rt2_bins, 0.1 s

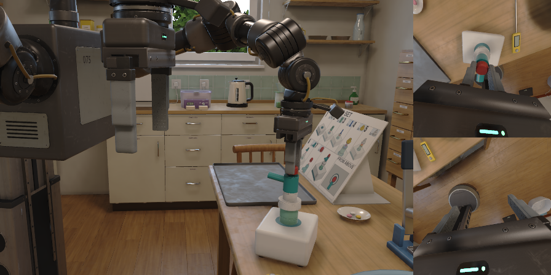R 388 -417 360, 0 0 -100, 0 -100 0, 110. L 596 -13 206, 0 0 -100, -38 -92 0, 27. Base. Camera 525 -812 442, -16 96 -21, 99 16 1

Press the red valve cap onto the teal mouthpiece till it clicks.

0 128 128 128 128 128 128 0 128 128 126 128 128 128 255 128 128 128
